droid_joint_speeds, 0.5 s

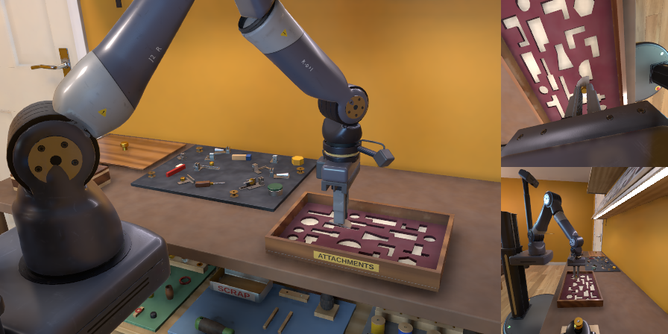R joints 39 52 84 0 44 -132, 432 -305 68, 0 0 -100, -100 -4 0, 11. Torso joints 528. Base. Camera -373 -537 515, 82 43 -38, 44 -89 -6

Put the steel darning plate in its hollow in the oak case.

[0.10, 0.05, -0.04, 0.02, 0.00, -0.48, 0.94, 0.000, 0.000, 0.000, 0.000]
